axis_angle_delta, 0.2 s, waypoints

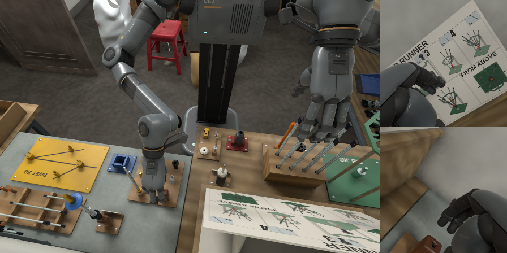R 668 -188 106, 4 2 -100, 100 -2 4, 47, tips 17 15 124, 26 78 125, 6 78 125, -13 40 67. L 590 142 429, 0 0 -100, -100 0 0, 96, tips 17 13 122, 29 -106 123, 6 -107 125, -18 -107 121. Base. Camera 887 -69 778, -58 -6 -82, -8 100 -1

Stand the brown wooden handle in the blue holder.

right position: 0.1 0.1 -1.3; rotation: -0.31 -0.02 -0.95 3.2; gripper: 3.6; thumb: 0.0 0.5 0.0; index: 0.0 -0.4 0.0; middle: 0.0 -0.4 0.0; ring: 0.0 0.0 0.0
left position: 0.0 0.0 0.0
base: 0.0 0.0 0.0
